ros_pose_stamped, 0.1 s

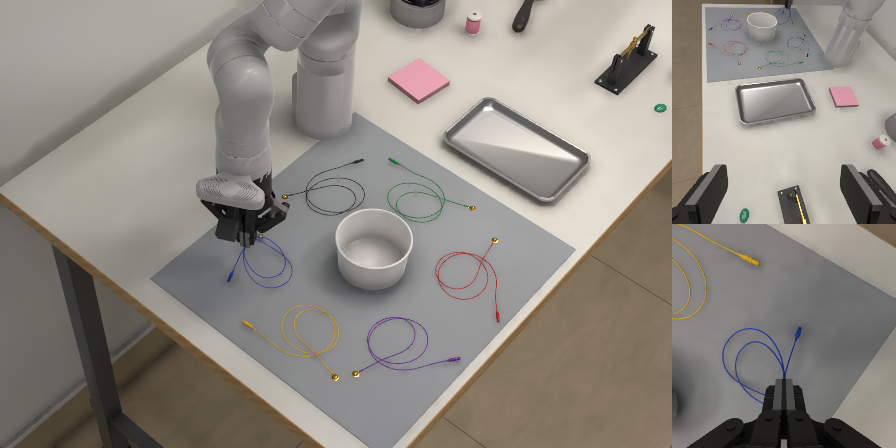R 172 -633 73, 0 -1 -100, -89 -45 0, 0. L 415 72 245, -28 -69 -66, -95 27 12, 85. Camera 900 -1356 1322, -39 50 -77, 76 65 3
right_pose: {position: {x: 0.1717, y: -0.6333, z: 0.0726}, orientation: {x: 0.852, y: -0.523, z: 0.004, w: 0.001}}
right_gripper: {position: 0.0000}
left_pose: {position: {x: 0.4154, y: 0.0720, z: 0.2451}, orientation: {x: 0.570, y: -0.712, z: 0.199, w: 0.359}}
left_gripper: {position: 0.0854}

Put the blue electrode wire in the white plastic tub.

right_pose: {position: {x: 0.1826, y: -0.6245, z: 0.1186}, orientation: {x: 0.852, y: -0.523, z: 0.001, w: 0.001}}
left_pose: {position: {x: 0.4153, y: 0.0720, z: 0.2451}, orientation: {x: 0.569, y: -0.712, z: 0.200, w: 0.359}}
